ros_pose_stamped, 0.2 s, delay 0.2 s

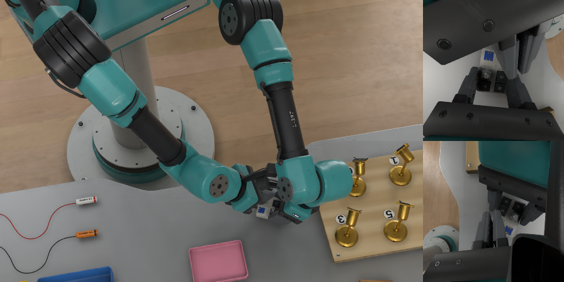R 720 15 47, 19 66 -72, 96 -28 0, 5. L 760 32 24, -36 -31 -88, -66 75 0, 49. Camera 1292 -445 1398, -47 27 -84, 54 84 -3
right_pose: {position: {x: 0.7205, y: 0.0153, z: 0.0469}, orientation: {x: -0.743, y: -0.556, z: -0.298, w: 0.224}}
right_gripper: {position: 0.0048}
left_pose: {position: {x: 0.7598, y: 0.0324, z: 0.0236}, orientation: {x: 0.340, y: -0.908, z: 0.085, w: 0.229}}
left_gripper: {position: 0.0494}

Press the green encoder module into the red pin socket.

right_pose: {position: {x: 0.7210, y: 0.0147, z: 0.0461}, orientation: {x: -0.743, y: -0.556, z: -0.299, w: 0.224}}
right_gripper: {position: 0.0178}
left_pose: {position: {x: 0.7595, y: 0.0321, z: 0.0225}, orientation: {x: 0.340, y: -0.909, z: 0.084, w: 0.227}}
left_gripper: {position: 0.0395}
